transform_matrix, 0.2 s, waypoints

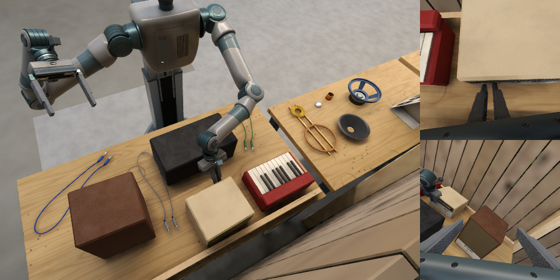R 410 -482 508, 90 12 -42, 30 -86 41, 128. L 720 -46 85, 39 8 -92, 16 -99 -1, 12. Base. Camera 1070 -359 1168, -45 30 -84, 46 89 8
right matrix: 0.313 0.303 0.900 0.410 0.492 -0.862 0.119 -0.482 0.812 0.406 -0.419 0.508; gripper: 0.128
left matrix: 0.907 0.164 0.388 0.720 0.145 -0.986 0.077 -0.046 0.395 -0.014 -0.918 0.085; gripper: 0.012
base: 0.000 0.000 0.000

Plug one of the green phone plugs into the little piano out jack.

right matrix: 0.313 0.303 0.900 0.411 0.493 -0.862 0.119 -0.482 0.812 0.406 -0.419 0.507
left matrix: 0.895 0.156 0.418 0.730 0.141 -0.988 0.065 -0.047 0.423 0.001 -0.906 0.087; gripper: 0.014
